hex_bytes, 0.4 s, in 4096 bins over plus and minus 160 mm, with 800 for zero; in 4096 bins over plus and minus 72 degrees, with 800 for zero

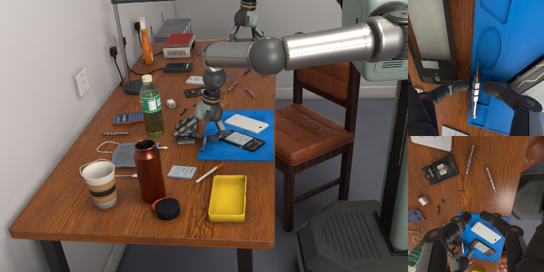R 105 555 1650, -17 99 1, 98 17 -5, 13, tips 0 -17 145, 23 102 129, 0 14 147, -23 102 129. L -58 762 1315, -21 98 2, 97 21 -13, 19, tips 0 19 128, 23 -103 129, 0 -18 130, -23 -101 131. Base. Camera 770, -4 49 87, 100 8 0

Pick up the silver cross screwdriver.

800800800800800800E56800800800800800800800800800800800800800800800800800800EF18007B9803800800800800852806800812811800800800
